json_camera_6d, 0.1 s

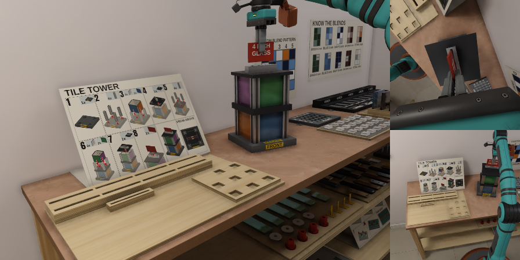R 225 -279 1073, 5 96 27, -35 -23 91, 4. Base. Camera 371, -5 -96 -27
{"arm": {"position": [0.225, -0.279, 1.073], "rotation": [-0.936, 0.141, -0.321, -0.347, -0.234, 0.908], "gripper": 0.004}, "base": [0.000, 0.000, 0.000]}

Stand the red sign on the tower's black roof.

{"arm": {"position": [0.225, -0.273, 1.076], "rotation": [-0.936, 0.140, -0.322, -0.347, -0.234, 0.908], "gripper": 0.000}, "base": [0.000, 0.000, 0.000]}
